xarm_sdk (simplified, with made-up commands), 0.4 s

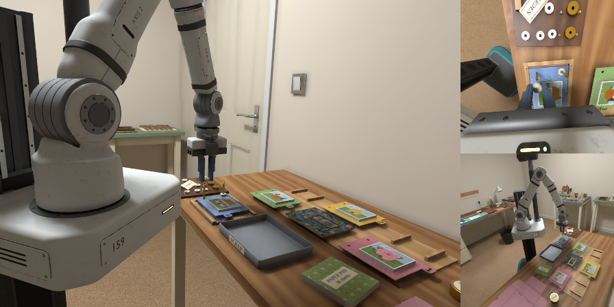R 138 395 96, 0 1 -100, 67 74 0, 18. Base. Camera 477 -403 363, -31 93 -22, 94 32 4
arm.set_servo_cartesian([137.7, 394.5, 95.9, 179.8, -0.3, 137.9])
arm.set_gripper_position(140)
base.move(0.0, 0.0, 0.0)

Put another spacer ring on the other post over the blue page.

arm.set_servo_cartesian([133.5, 398.8, 91.9, 179.8, -0.3, 137.9])
arm.set_gripper_position(93)
